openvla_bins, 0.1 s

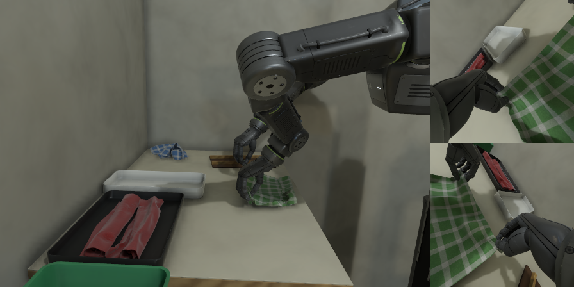R 100 62 1054, -3 96 27, -90 9 -43, 0, tips 14 37 102, 17 49 105, 4 47 104, -11 43 103, -23 45 92. L 96 143 863, -3 98 20, 99 5 -9, 0, tips 14 -38 102, 18 -49 105, 4 -47 104, -11 -45 102, -23 -47 92. Base. Camera 373, 2 -97 -24

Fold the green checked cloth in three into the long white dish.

128 121 127 128 128 128 0 128 128 128 128 128 128 128 128 128 128 128 128 128 128 128 127 121 125 128 129 129 0 128 128 128 128 128 128 128 128 128 128 128 128 128 128 128 128 128 128
